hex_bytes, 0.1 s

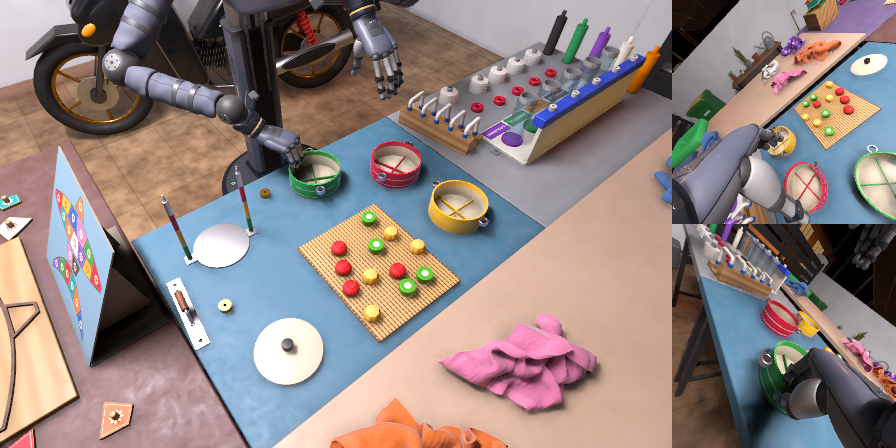R -110 777 883, 24 97 -4, 95 -25 -19, 0, tips 17 42 124, 21 55 126, 3 50 123, -13 48 121, -27 54 109. L 82 524 876, 0 100 0, -56 0 83, 96, tips 15 12 123, 21 -106 124, 4 -106 125, -13 -107 122, -28 -104 102. Base. Camera 818, 1 76 65, 100 -1 0

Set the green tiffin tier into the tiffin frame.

800800800800800800FF37F1802807800800800800800800800800800800800800800800800800800800000800800800800800800800800800800800800800800800800800800
